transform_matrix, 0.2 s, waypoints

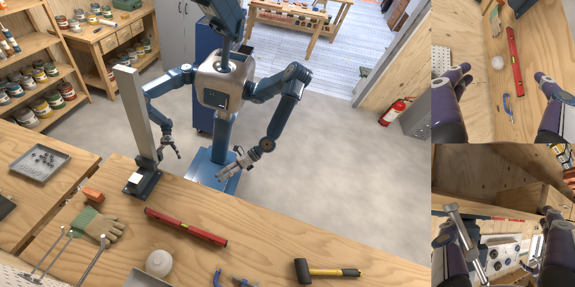R 438 -213 -8, 80 46 -39, -56 80 -22, 126, tips 0 -85 140, 12 74 147, -12 74 147. L 638 210 312, 55 -57 -61, -63 18 -75, 109, tips 0 64 145, 12 -62 146, -12 -62 146. Camera 1133 288 1098, -63 -17 -75, -34 94 7
right matrix: -0.213 -0.564 0.798 0.438 -0.395 0.797 0.457 -0.213 -0.894 -0.218 -0.392 -0.008; gripper: 0.126; thumb: 0.000 -0.085 0.140; index: 0.012 0.074 0.147; middle: -0.012 0.074 0.147
left matrix: -0.540 -0.633 0.554 0.638 -0.800 0.182 -0.571 0.210 0.261 -0.752 -0.605 0.312; gripper: 0.109; thumb: 0.000 0.064 0.145; index: 0.012 -0.062 0.146; middle: -0.012 -0.062 0.146

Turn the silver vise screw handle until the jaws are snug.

right matrix: -0.200 -0.568 0.799 0.437 -0.391 0.794 0.466 -0.167 -0.899 -0.219 -0.380 -0.007; gripper: 0.120; thumb: 0.000 -0.069 0.148
left matrix: -0.540 -0.633 0.554 0.638 -0.800 0.181 -0.573 0.212 0.262 -0.752 -0.604 0.312; index: 0.012 -0.063 0.147; middle: -0.012 -0.063 0.147
